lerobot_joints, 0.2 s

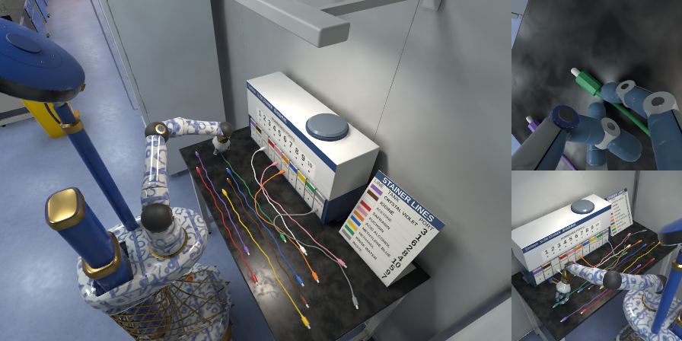R joints -74 59 -60 89 -93 -69 -105, 470 440 865, -2 50 -86, 5 -86 -50, 21, tips 0 28 102, 12 7 146, -12 7 146. Torso joints 481. Base. Camera 114 -739 1892, 31 64 -70, 88 -47 -3
{"j1.pos": -73.5, "j2.pos": 58.6, "j3.pos": -59.5, "j4.pos": 88.9, "j5.pos": -93.1, "j6.pos": -69.0, "j7.pos": -104.8, "grip.pos": 15, "thumb_x.pos": 0.0, "thumb_y.pos": 28.2, "thumb_z.pos": 102.2, "index_x.pos": 11.7, "index_y.pos": 6.8, "index_z.pos": 146.1, "middle_x.pos": -12.1, "middle_y.pos": 6.9, "middle_z.pos": 146.4, "t1.pos": 480.7, "forward.pos": 0.0, "left.pos": 0.0, "turn_left.pos": 0.0}

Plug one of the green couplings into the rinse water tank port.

{"j1.pos": -73.3, "j2.pos": 59.4, "j3.pos": -58.8, "j4.pos": 88.7, "j5.pos": -92.3, "j6.pos": -68.3, "j7.pos": -105.1, "grip.pos": 15, "thumb_x.pos": 0.0, "thumb_y.pos": 28.1, "thumb_z.pos": 101.9, "index_x.pos": 11.8, "index_y.pos": 6.5, "index_z.pos": 145.5, "middle_x.pos": -12.4, "middle_y.pos": 6.8, "middle_z.pos": 146.4, "t1.pos": 480.7, "forward.pos": 0.1, "left.pos": 0.1, "turn_left.pos": 0.0}
